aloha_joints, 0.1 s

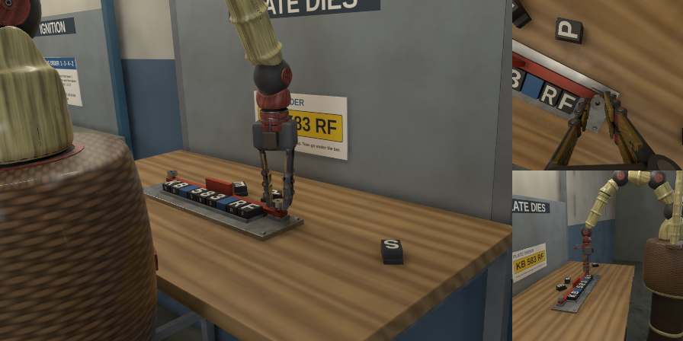R joints -29 32 43 78 0 27 158, 534 280 62, 0 0 -100, 77 -63 0, 28. Torso joints 415. Base. Camera 102 -738 440, 34 90 -27, 93 -37 -6
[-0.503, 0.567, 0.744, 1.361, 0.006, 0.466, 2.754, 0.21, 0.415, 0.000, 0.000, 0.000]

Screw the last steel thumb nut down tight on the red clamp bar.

[-0.504, 0.570, 0.742, 1.359, 0.005, 0.467, 2.885, 0.30, 0.415, 0.000, 0.000, 0.000]
